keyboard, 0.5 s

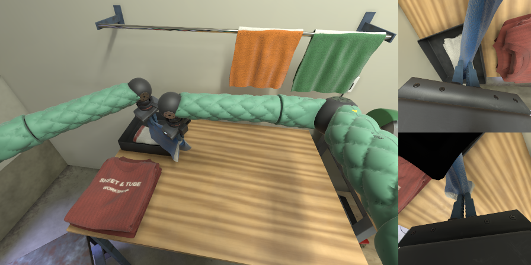R -80 530 567, 5 96 29, 63 -26 74, 6. L -211 529 670, 4 96 29, -62 25 -74, 8. Base. Head 0 41. Camera 1532, 0 66 75, 100 0 0

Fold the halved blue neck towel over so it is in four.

R> a49 f5 w93 i3 q13 l5 L> a70 f4 w57 i3 q13 l5 x4
